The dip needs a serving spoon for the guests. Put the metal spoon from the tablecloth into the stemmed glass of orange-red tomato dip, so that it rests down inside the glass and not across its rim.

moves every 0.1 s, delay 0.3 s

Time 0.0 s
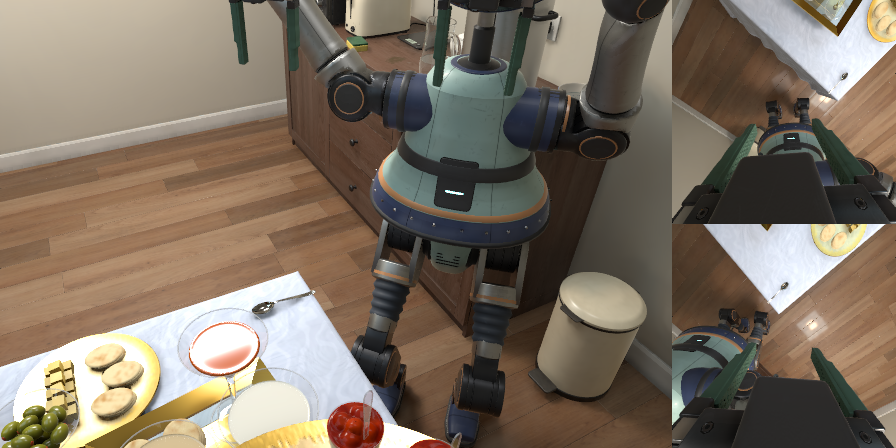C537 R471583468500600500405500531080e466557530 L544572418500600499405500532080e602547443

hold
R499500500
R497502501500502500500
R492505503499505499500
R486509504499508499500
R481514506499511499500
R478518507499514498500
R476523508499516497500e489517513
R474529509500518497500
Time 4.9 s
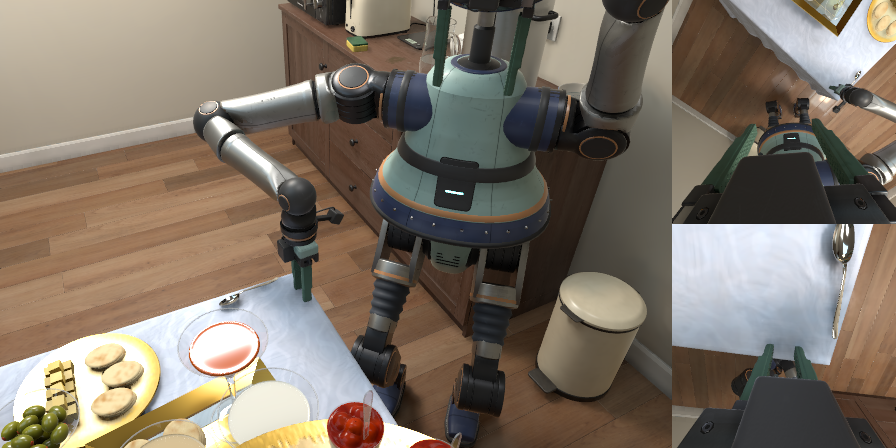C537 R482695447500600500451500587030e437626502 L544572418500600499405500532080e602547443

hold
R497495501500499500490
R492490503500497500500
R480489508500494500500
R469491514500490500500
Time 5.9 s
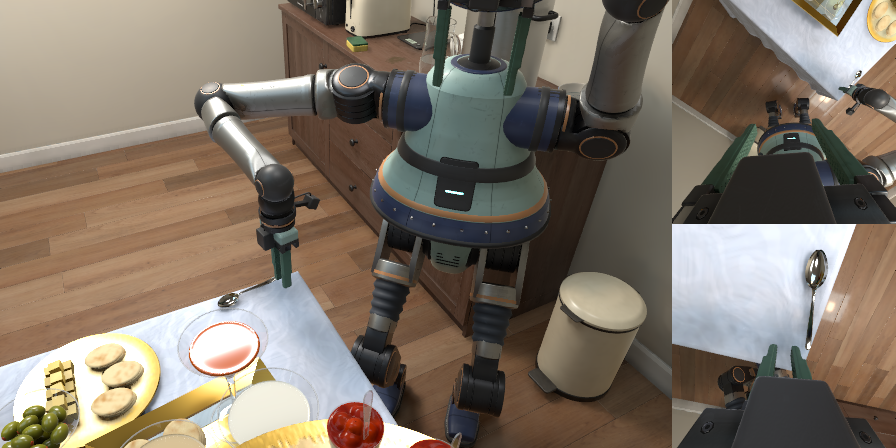C537 R466691454500600500436500577020e437618518 L544572418500600499405500532080e602547443

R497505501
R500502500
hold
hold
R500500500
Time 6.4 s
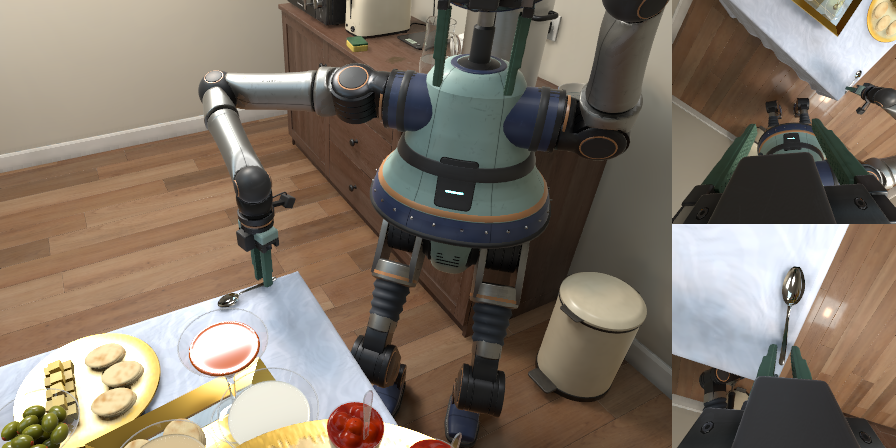C537 R462695456500600500432500573020e437618521 L544572418500600499405500532080e602547443

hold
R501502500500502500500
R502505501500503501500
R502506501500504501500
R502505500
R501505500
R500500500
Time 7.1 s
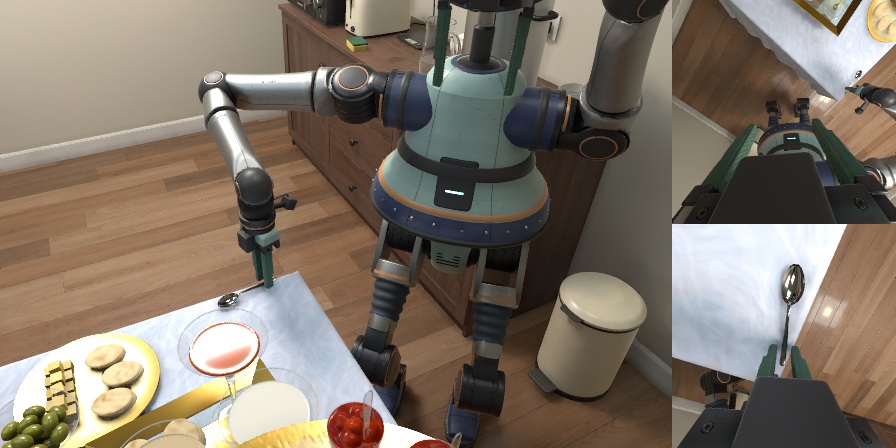C537 R463696456500600500434500575020e437618520 L544572418500600499405500532080e602547443

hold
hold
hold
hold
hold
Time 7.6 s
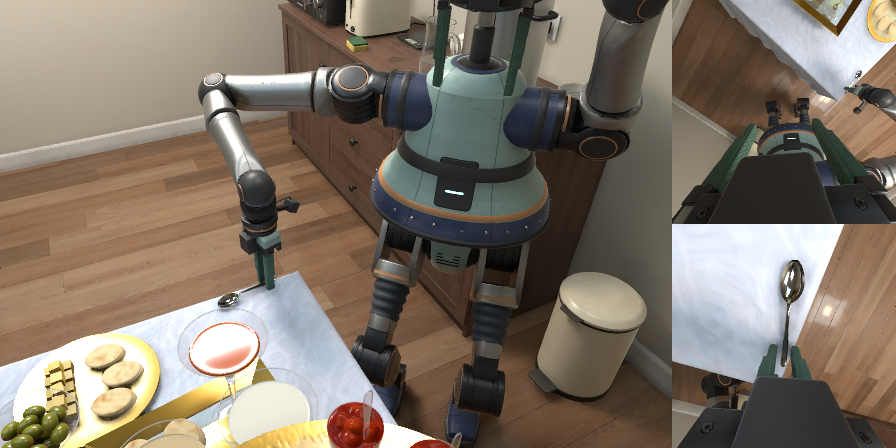C537 R463697456500600500435500576020e437618520 L544572418500600499405500532080e602547443

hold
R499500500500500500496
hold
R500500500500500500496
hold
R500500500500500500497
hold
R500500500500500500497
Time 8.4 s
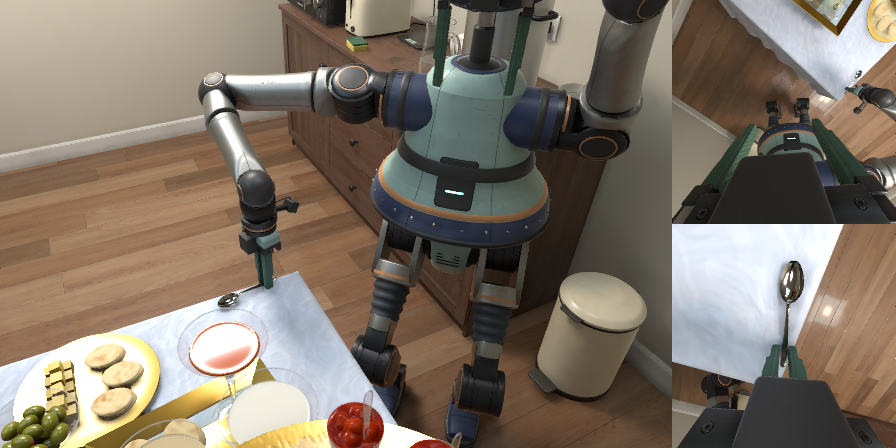C537 R463697456500600500435500576012e437618520 L544572418500600499405500532080e602547443

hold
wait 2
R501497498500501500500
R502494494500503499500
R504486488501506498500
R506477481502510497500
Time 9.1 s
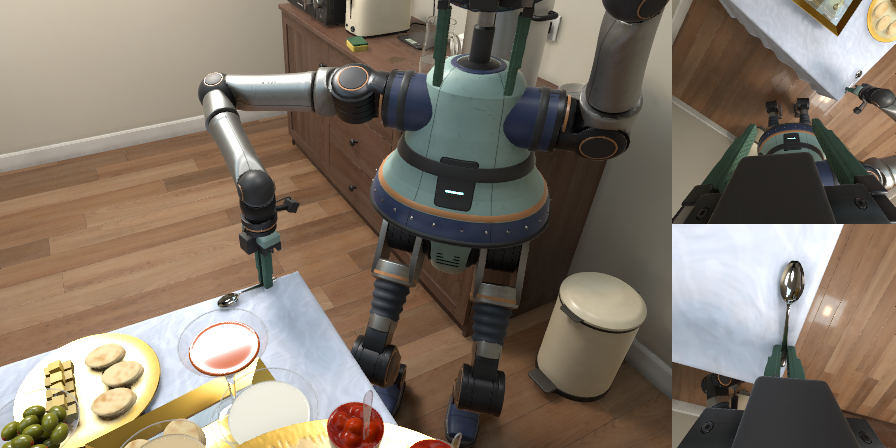C537 R463697456500600500435500576008e437618520 L544572418500600499405500532080e602547443

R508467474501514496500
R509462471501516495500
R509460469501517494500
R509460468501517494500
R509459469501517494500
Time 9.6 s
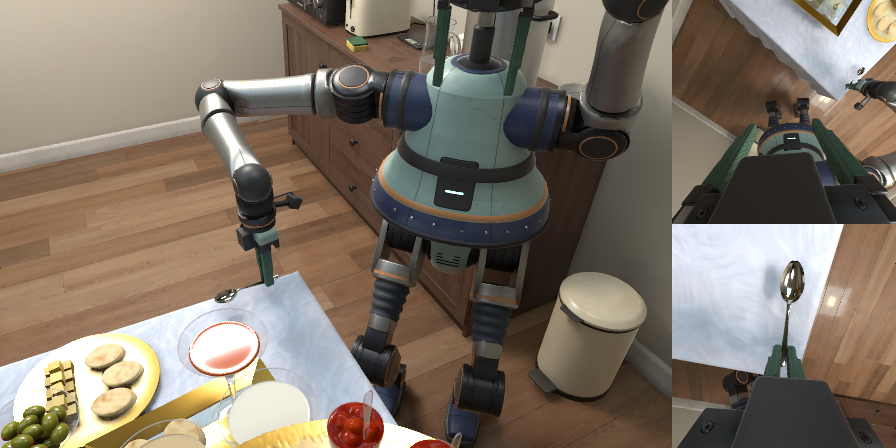C537 R466684446505600501450502587008e436620510 L544572418500600499405500532080e602547443

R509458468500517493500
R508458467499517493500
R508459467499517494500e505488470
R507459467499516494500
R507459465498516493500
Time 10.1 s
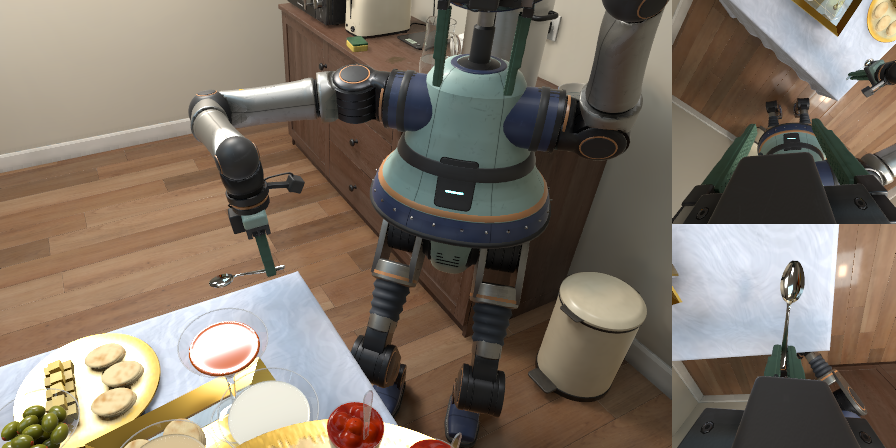C537 R471659427519598498484505599008e437618494 L544572418500600499405500532080e602547443

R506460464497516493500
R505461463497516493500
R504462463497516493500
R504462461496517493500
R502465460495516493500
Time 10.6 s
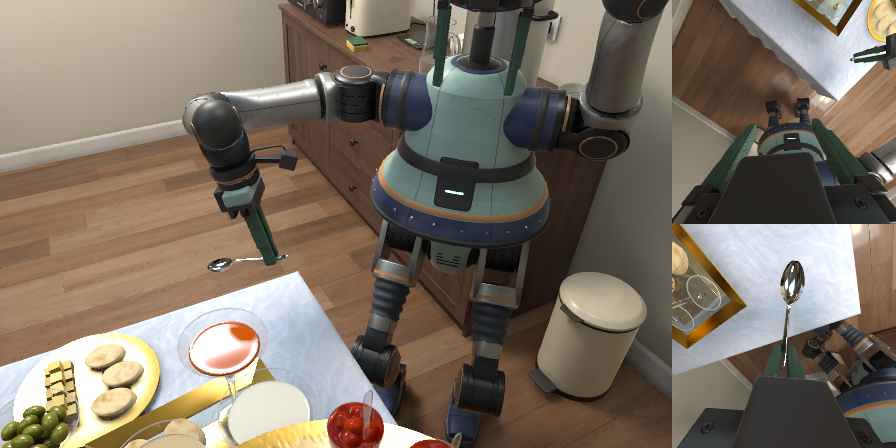C537 R475639410528595489512508599008e442611479 L544572418500600499405500532080e602547443

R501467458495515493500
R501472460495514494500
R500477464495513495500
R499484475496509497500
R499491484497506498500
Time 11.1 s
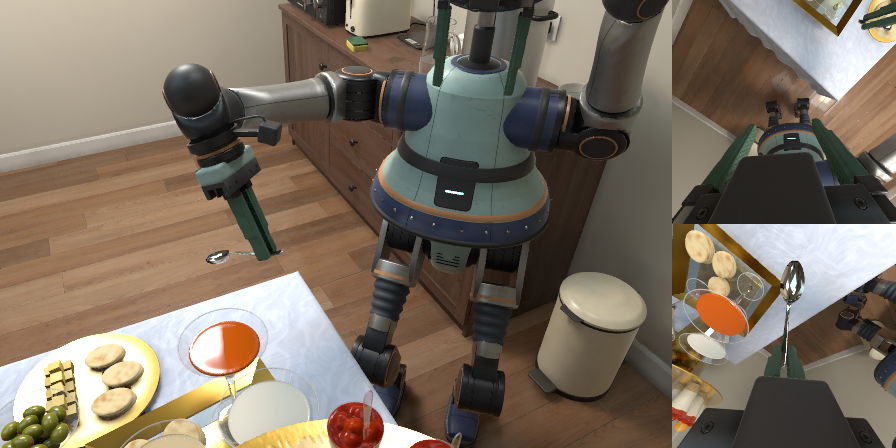C537 R477618386536589472544510589008e451602465 L544572418500600499405500532080e602547443

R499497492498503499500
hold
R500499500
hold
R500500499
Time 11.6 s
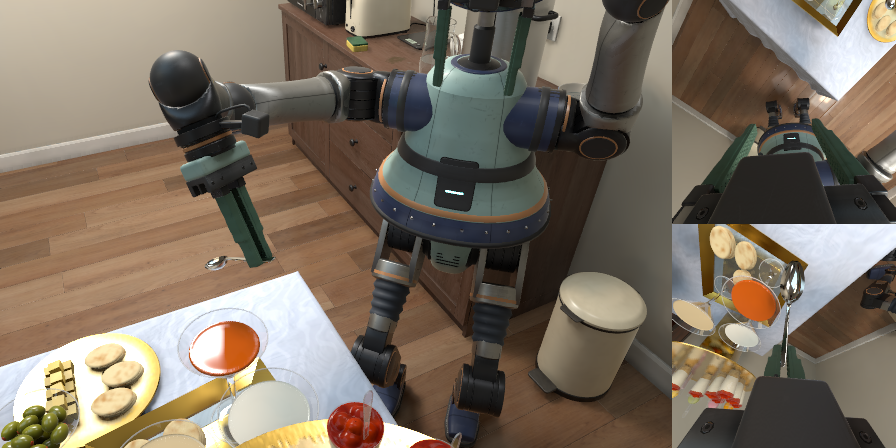C537 R476613378536586464553512584008e454599461 L544572418500600499405500532080e602547443

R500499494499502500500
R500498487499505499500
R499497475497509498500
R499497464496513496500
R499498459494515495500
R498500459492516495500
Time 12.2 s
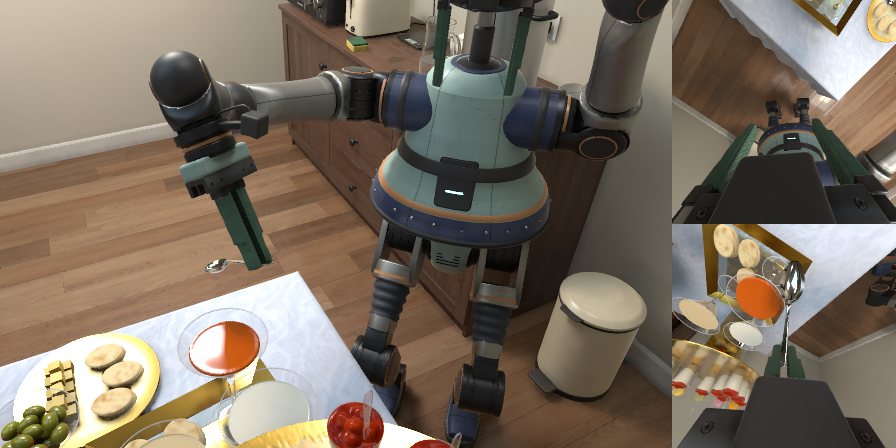C537 R476612372535585459560513579008e457598458 L544572418500600499405500532080e602547443

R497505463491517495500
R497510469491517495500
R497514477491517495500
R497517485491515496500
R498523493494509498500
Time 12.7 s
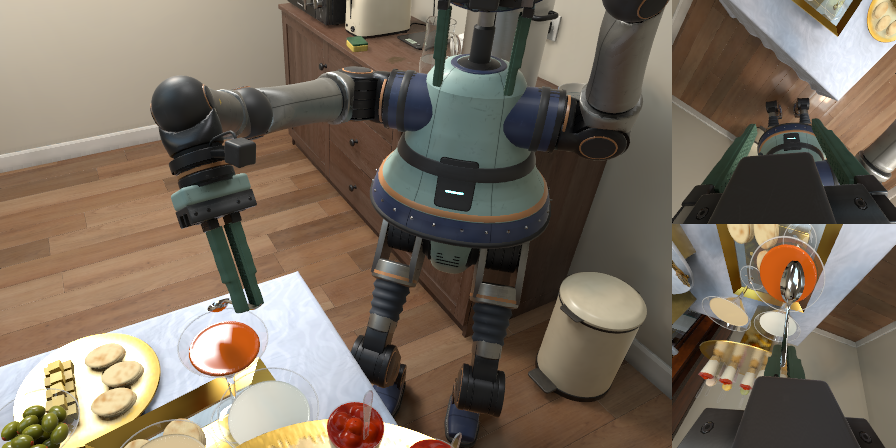C537 R475614352528575439582515556008e462601453 L544572418500600499405500532080e602547443

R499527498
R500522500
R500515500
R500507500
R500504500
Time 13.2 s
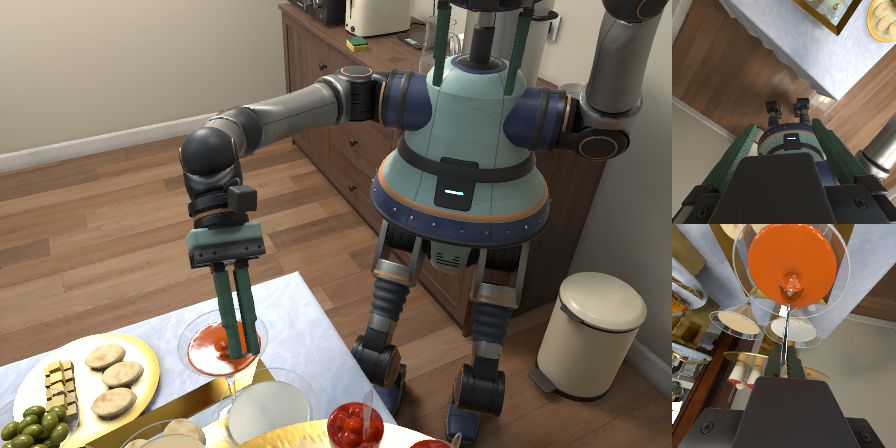C537 R475626348521568430589516542008e456610457 L544572418500600499405500532080e602547443

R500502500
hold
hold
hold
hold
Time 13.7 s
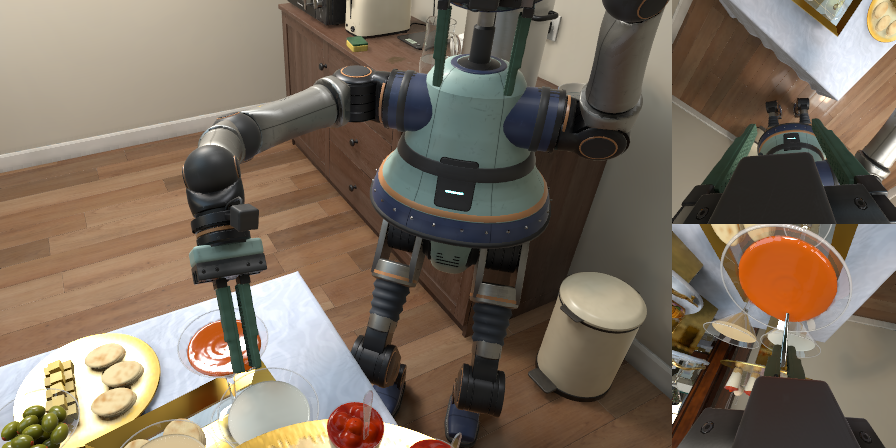C537 R475628348521568430589516542008e456611457 L544572418500600499405500532080e602547443

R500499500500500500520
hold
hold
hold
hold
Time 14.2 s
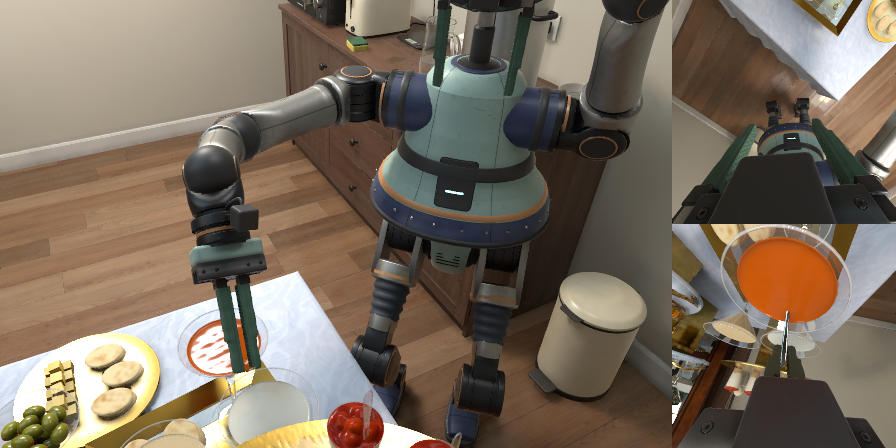C537 R475628348521568430589516542018e456611457 L544572418500600499405500532080e602547443

R500499502
R499496504500500500525
R498490511
R498482519500500500540
R499475527500500500540
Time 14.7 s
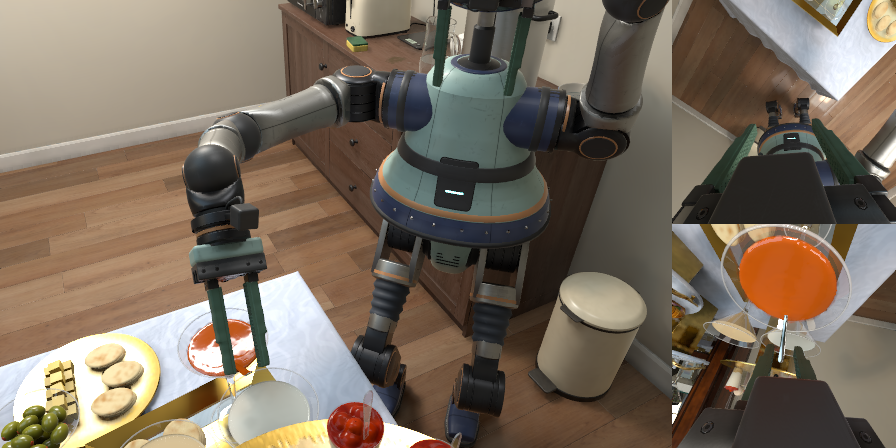C537 R475628348521568430589516542028e455611458 L544572418500600499405500532080e602547443

R501471532500500500532
R503471533
R505474530
R504480523
R503489514
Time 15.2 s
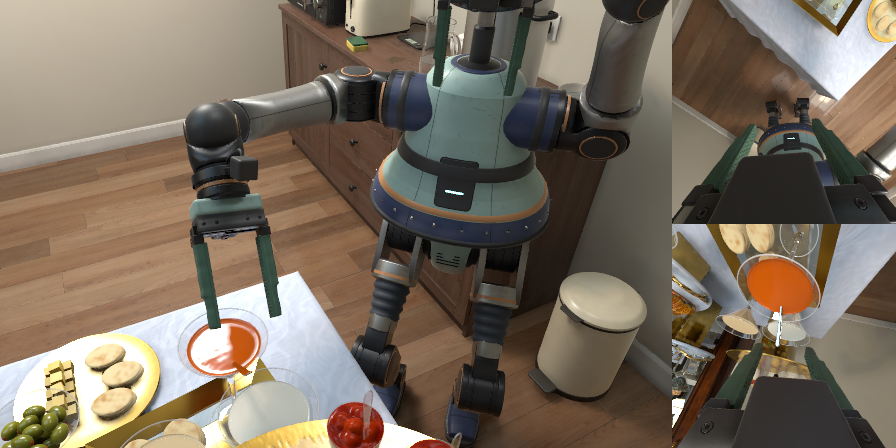C537 R474614363520568430589516542075e448607467 L544572418500600500405500532080e602547443

R502495506
R501498502
hold
R500500500
hold
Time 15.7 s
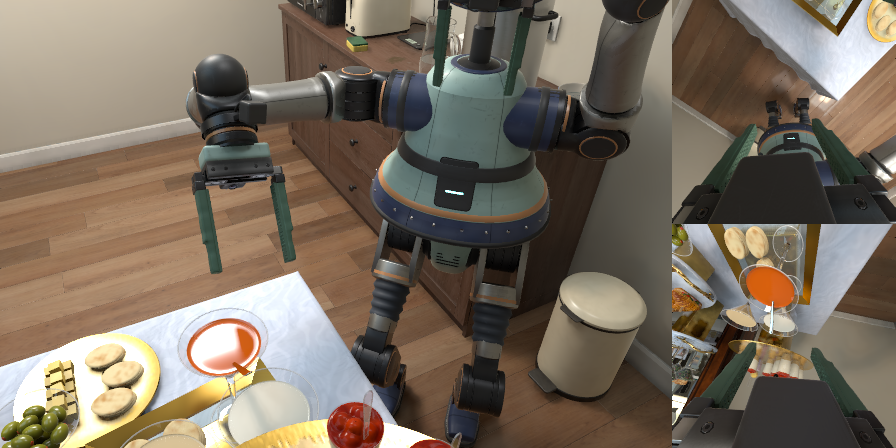C537 R476608370521568430589516542080e446605471 L544572418500600500405500532080e602547443

hold
hold
hold
hold
hold
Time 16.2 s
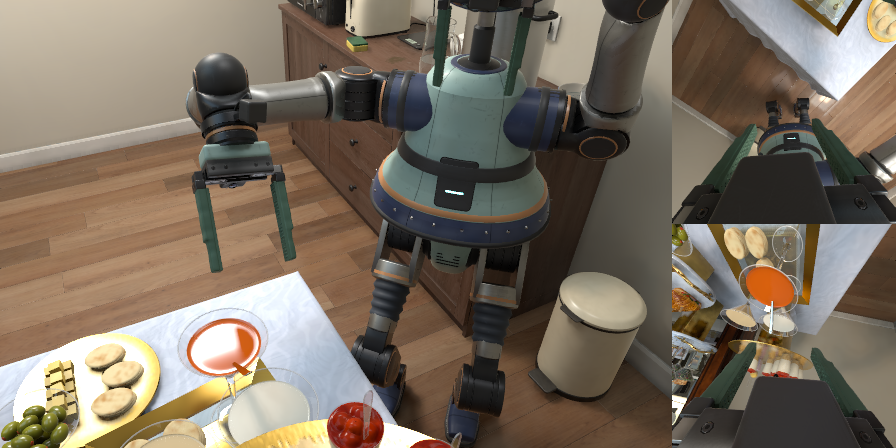C537 R476608370521568430589516542080e446605471 L544572418500600499405500532080e602547443

hold
hold
hold
hold
hold
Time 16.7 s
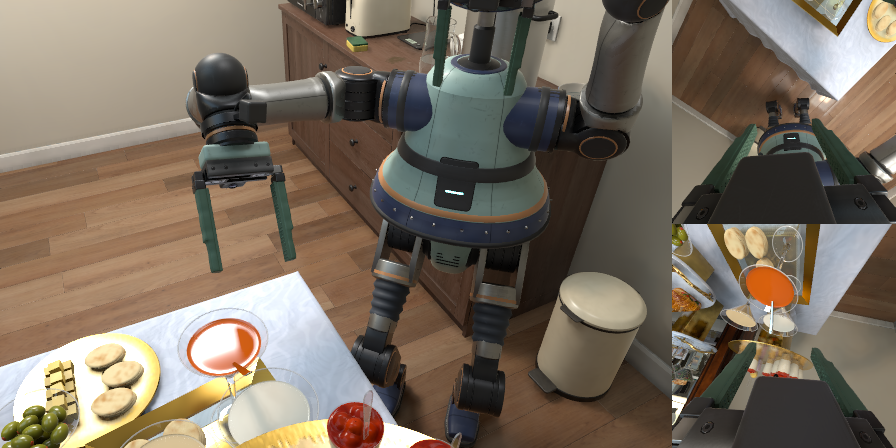C537 R476608370521568430589516542080e446605471 L544572418500600499405500532080e602547443

hold
hold
hold
hold
hold
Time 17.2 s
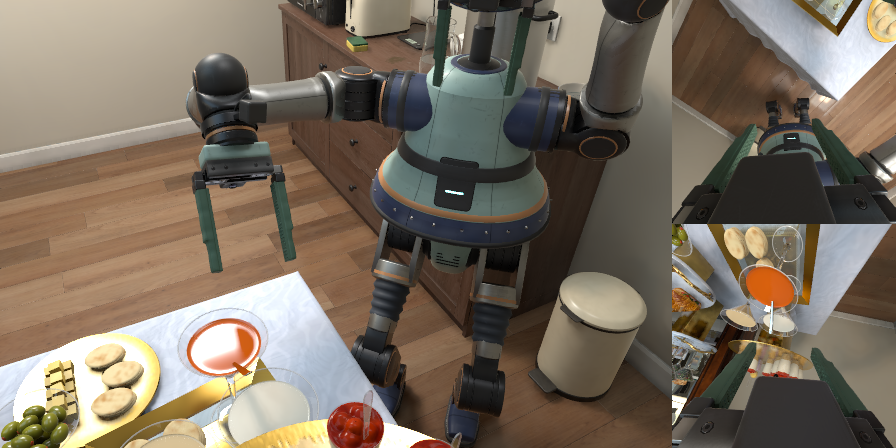C537 R476608370521568430589516542080e446605471 L544572418500600499405500532080e602547443

done
